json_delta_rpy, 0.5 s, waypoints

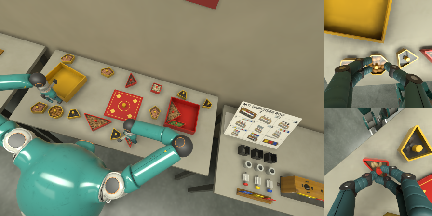R 335 -163 51, -1 -1 -100, 44 90 -1, 0, tips 0 -9 143, 12 13 147, -12 -1 141. L 348 347 105, 1 0 -100, 0 -100 0, 26, tips 0 22 146, 12 -21 146, -12 -20 146. Base. Camera 42 -315 1208, 44 4 -89, 37 -92 14

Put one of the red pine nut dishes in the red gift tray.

{"right": {"position": {"x": 56.6, "y": -52.5, "z": 60.1}, "rotation": {"roll": 0.0, "pitch": 0.0, "yaw": -17.4}, "thumb": {"thumb_x": 0.0, "thumb_y": 13.9, "thumb_z": -6.9}, "index": {"index_x": 0.0, "index_y": -20.0, "index_z": -9.0}, "middle": {"middle_x": 0.0, "middle_y": -1.0, "middle_z": -0.6}}, "left": {"position": {"x": -0.1, "y": 0.2, "z": -0.1}, "grip": 0.21, "thumb": {"thumb_x": 0.0, "thumb_y": 0.5, "thumb_z": -0.3}, "index": {"index_x": 0.0, "index_y": -0.1, "index_z": -0.1}, "middle": {"middle_x": 0.0, "middle_y": -0.4, "middle_z": 0.1}}, "base": {"forward": -0.1, "left": 0.1, "turn_left": 0.0}}
